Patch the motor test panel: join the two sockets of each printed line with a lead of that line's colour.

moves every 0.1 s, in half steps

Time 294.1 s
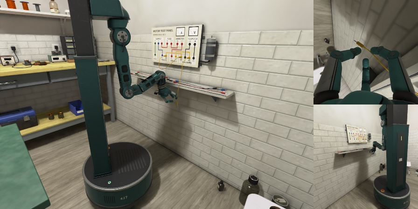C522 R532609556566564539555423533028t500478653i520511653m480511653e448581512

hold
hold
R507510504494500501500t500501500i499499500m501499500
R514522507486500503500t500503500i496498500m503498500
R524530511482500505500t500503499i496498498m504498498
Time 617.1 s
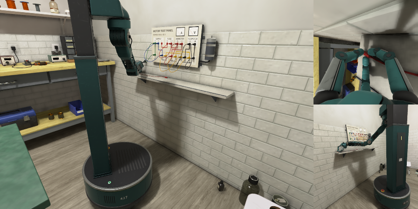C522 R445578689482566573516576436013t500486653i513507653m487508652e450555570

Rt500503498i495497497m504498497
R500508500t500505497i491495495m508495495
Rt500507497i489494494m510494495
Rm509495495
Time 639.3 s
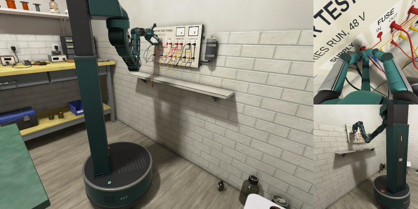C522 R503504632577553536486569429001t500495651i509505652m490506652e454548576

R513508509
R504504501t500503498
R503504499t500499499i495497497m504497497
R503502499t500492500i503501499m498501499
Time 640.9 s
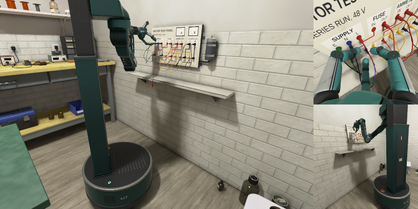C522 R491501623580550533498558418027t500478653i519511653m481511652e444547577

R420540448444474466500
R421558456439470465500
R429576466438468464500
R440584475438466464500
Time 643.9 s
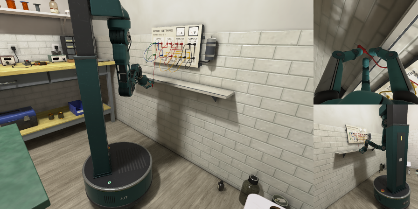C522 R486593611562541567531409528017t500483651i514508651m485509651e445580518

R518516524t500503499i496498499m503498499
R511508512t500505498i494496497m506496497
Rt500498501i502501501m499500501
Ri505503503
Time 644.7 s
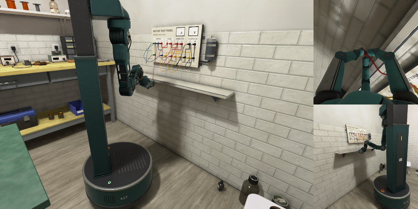C522 R488594614562541567531409528011t500486652i511506652m487508652e445580521

Rt500504500i496498500m504498500
R500500500t500505500i500500499m501500500
Rt500502499i497498498m503498498
Rt500504497i492495495m508495495
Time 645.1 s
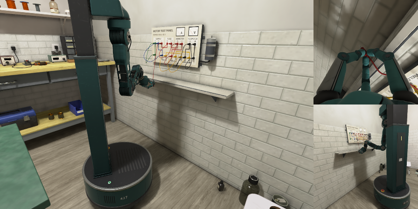C522 R488594614562541567531409528008t500489652i510506652m488507653e446580521

hold
Rt500504498m508496496
Ri493496497
hold
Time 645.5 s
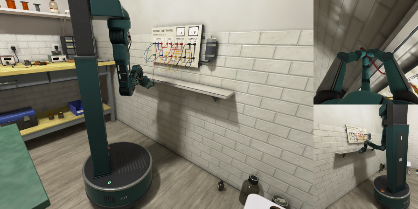C522 R488594614562541567531409528005t500490651i509505652m489506652e446580521

hold
R496496495
R488492490501498498500
R476482482502486497500
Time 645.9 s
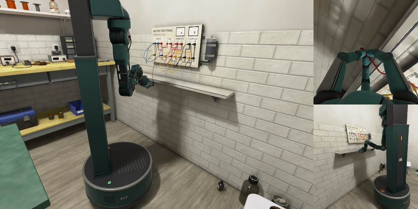C522 R486593612561541568530409528005t500491651i509505652m489506652e445580520

R466472478503472492500
R459458478506456487500
R458444480509444482500
R467432485513436477500
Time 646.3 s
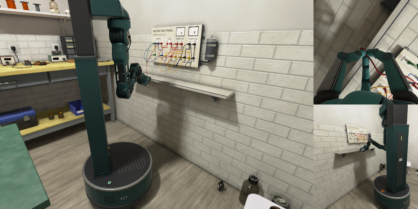C522 R478585609542533584514406530005t500491651i509505652m489506652e443581509

R477426492519432472500
R489422498521432468500
R501420503523434465500
R506412502525434461500
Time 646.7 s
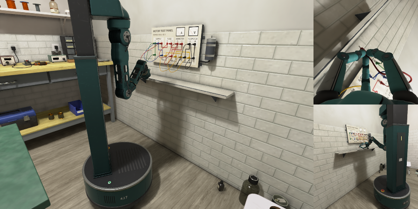C522 R474565608496513599476404511004t500491651i509505652m489506652e443581508

R508408495527434458500
R504400486528436456500
R501392479527440455500
R502384471527446451500
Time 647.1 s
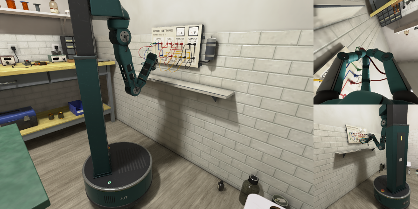C522 R474546605459502591452415480004t500491651i509505652m489506652e457579521

R507382467527452448500
R516382465527462444500
R527386465526472438500
R539392473523480432500
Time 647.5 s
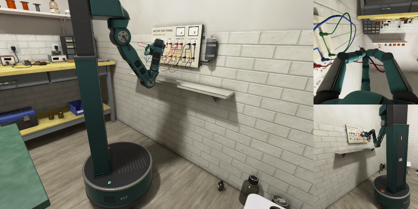C522 R477521598436510577432447450004t500491651i509505652m489506652e482568533

R550398482520490429500
R558408499516498427500
R561422516513506425500
R563440539510516423500
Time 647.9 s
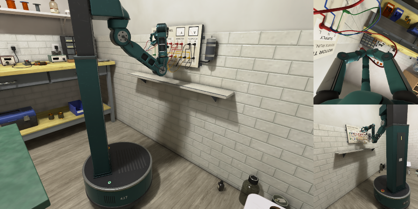C522 R489502597446534577417496444004t500491651i509505652m489506652e503548541

R563456553507524423500
R559476560501532429500
R553492558499538432500
R544510546494542439500
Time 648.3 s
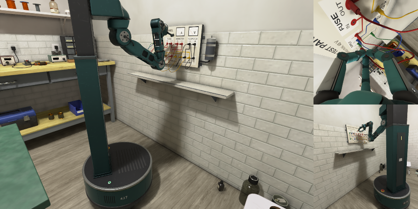C522 R505496610493552585419547464004t500491651i509505652m489506652e500540556

R535524530491544449500
R525532516489538462500
R520532510490530472500
R515528510494520484500
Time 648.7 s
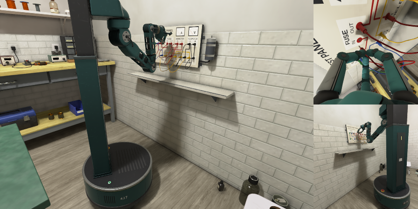C522 R511501613525556579426564478004t500491651i509505652m489506652e484547564

R510520511495510492500
R505512508
hold
hold
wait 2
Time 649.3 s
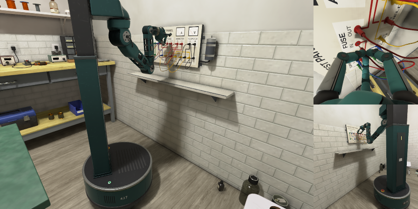C522 R512504615531556577428566480004t500491651i509505652m489506652e480549564

R505500503501504503500
R508500505499506504500
R509500508
R507500507499502502500
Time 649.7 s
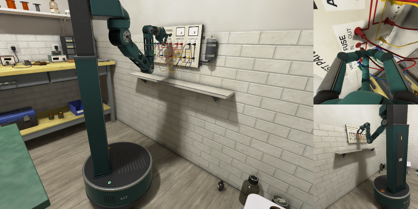C522 R513504616531557576426565482004t500491651i509505652m489506652e480549565

R505500503
R502500504
R502500504
R502500501
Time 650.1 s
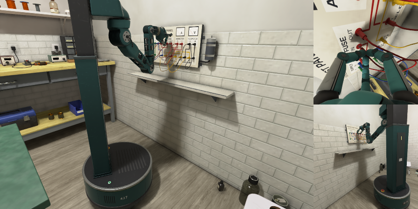C522 R514505617532558575426564482004t500491651i509505652m489506652e480548565

hold
hold
hold
hold
R504500505
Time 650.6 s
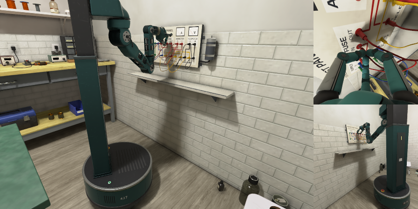C522 R514504617532557575426564482004t500491651i509505652m489506652e480549565

R508500510
R511500512
R515502514
R513504516
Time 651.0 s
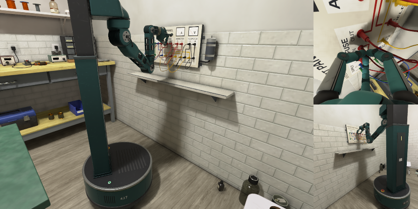C522 R515504618531558575426564482004t500491651i509505652m489506652e480548565

R515506517
R516508520
R516508520
R512506515
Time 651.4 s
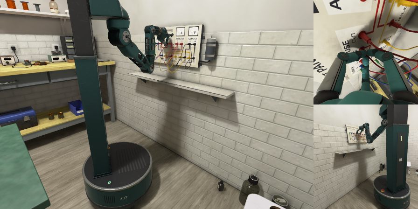C522 R517504619531557576426564482004t500492650i510505652m489506652e480548565

hold
R512508515
hold
hold
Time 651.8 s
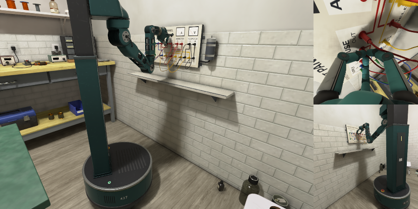C522 R517504619531557576426564482004t500492650i510506652m489507652e481548565

hold
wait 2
R510506514
R506504509
R503502502m507496497
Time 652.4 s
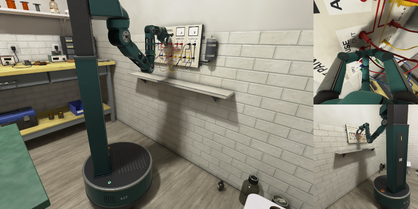C522 R517504619531557576426564482004t500492651i510505652m489506652e481548565

R502502501t500499500i496498497m504498498
R502500501t500493501i502501499m499501499
R502500501t500490501i507504500m495503500
Rt500491502i507504501m495503501
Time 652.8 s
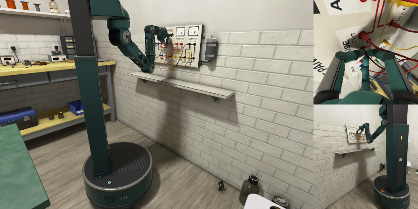C522 R517504619532557576426564482012t500486651i511507651m487507651e481548565

R501498498m496503501
R501496496m498501501
R498492492
R496490488
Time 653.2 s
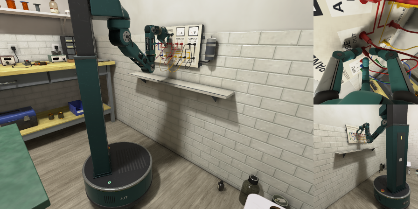C522 R517504618532557576426564482021t500481653i516509652m483510653e481547566

R493490486
R488486485t500498500i502501500m498501500
R474476485498496499500t500492500i507504500m494504500
R455464488497492498500t500491500i508504500m493504500
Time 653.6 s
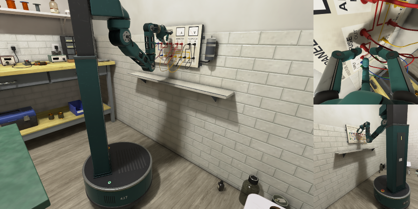C522 R514500615531558576426565481027t500478653i519511652m481511653e482544568

R433464500496486499500
R415474516493480500500m497502500
R402494534492474502500
R395512544492470505500
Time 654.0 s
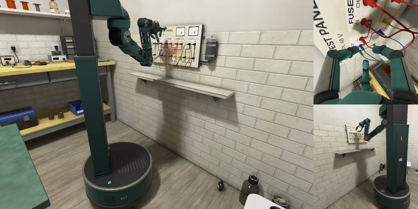C522 R496495618521561577430564468039t500472653i524514653m476514653e476537577

R395528544495468508500
R397540540498468511500
R400546533500468514500
R403546525502470516500
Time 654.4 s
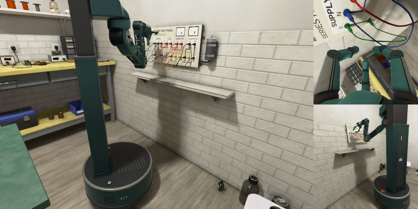C522 R473503627498563577435558451040t500472653i524514653m476514653e464542578

R420538517503476514500
R441530509503482509500
R469516504503488507500
R490506501
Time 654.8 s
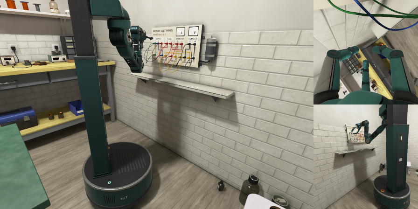C522 R459509629483561577438554443040t500472653i524514653m476514653e458550574

hold
hold
hold
hold
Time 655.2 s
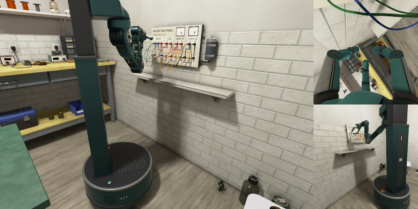C522 R460510629482561577438554443040t500472653i524514653m476514653e459550573

hold
hold
hold
hold
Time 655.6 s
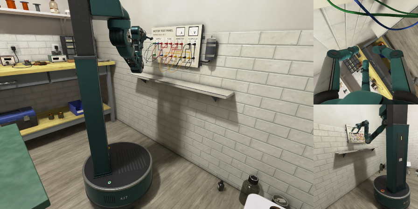C522 R460509629482561577438554443040t500472653i524514653m476514653e459550573

done
